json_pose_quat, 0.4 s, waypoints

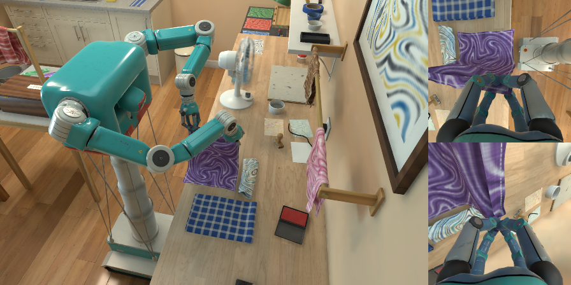R 541 77 1096, 15 50 -85, 80 44 40, 3, tips 0 -8 121, 1 0 117, 0 8 121, -10 0 122. L 339 79 1115, 17 -31 -93, -72 -68 9, 1, tips 0 8 121, 7 0 121, 0 -6 120, -8 0 121. Base. Camera 669 -909 2011, -16 71 -69, 98 22 -1
{"right": {"position": [0.541, 0.077, 1.096], "rotation": [0.055, -0.457, -0.847, -0.267], "gripper": 0.003, "thumb": [0.000, -0.008, 0.121], "index": [0.001, 0.000, 0.117], "middle": [0.000, 0.008, 0.121], "ring": [-0.010, 0.000, 0.122]}, "left": {"position": [0.339, 0.079, 1.115], "rotation": [0.112, 0.906, -0.382, 0.142], "gripper": 0.001, "thumb": [0.000, 0.008, 0.121], "index": [0.007, 0.000, 0.121], "middle": [0.000, -0.006, 0.120], "ring": [-0.008, 0.000, 0.121]}, "base": [0.000, 0.000, 0.000]}

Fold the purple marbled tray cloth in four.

{"right": {"position": [0.540, 0.108, 1.064], "rotation": [0.051, -0.463, -0.848, -0.252], "gripper": 0.000, "thumb": [0.000, 0.001, 0.116], "index": [-0.007, 0.000, 0.112], "middle": [0.000, -0.007, 0.112], "ring": [0.007, 0.000, 0.112]}, "left": {"position": [0.337, 0.111, 1.082], "rotation": [0.124, 0.904, -0.381, 0.149], "gripper": 0.000, "thumb": [0.000, 0.000, 0.116], "index": [-0.007, 0.000, 0.112], "middle": [0.000, 0.007, 0.112], "ring": [0.007, 0.000, 0.112]}, "base": [-0.001, 0.000, 0.000]}
